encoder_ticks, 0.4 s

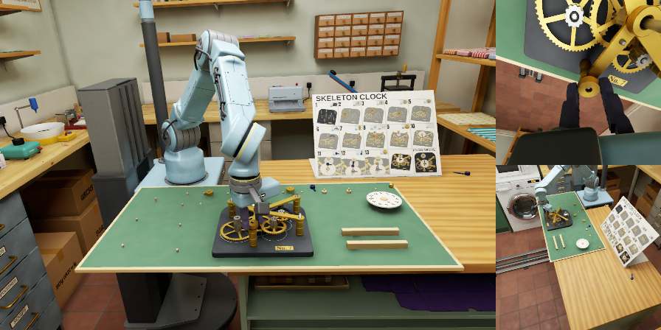R joints 48 41 -25 87 2 66 139, 320 -506 91, 0 1 -100, 82 57 1, 24. Torso joints 522. Base. Camera 364 -1122 482, -6 92 -38, 100 4 -5
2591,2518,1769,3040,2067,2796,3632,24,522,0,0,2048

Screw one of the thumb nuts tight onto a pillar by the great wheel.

2588,2517,1762,3041,2069,2796,3645,34,522,0,0,2048
